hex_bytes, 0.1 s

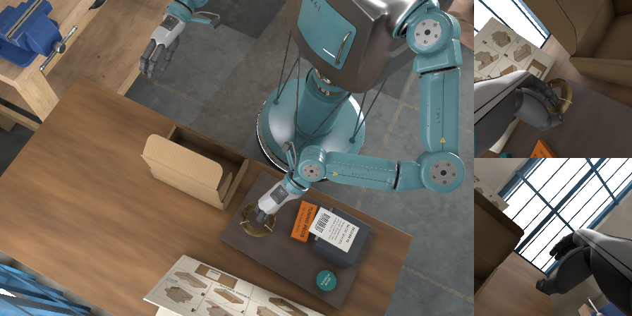R -172 981 650, -33 79 -52, -42 -61 -67, 54, tips 15 12 124, 21 82 125, 4 82 125. L 126 1178 340, 0 100 0, 76 0 65, 19, tips 15 -30 124, 21 -64 125, 4 -65 125. Base. Camera 1252, 3 92 38, 100 -3 0

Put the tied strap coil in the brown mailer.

8008008008008008006E880080080080080080080080080085F84C7C47F57F982BF658007ED7F980580E7FF800800800800800800
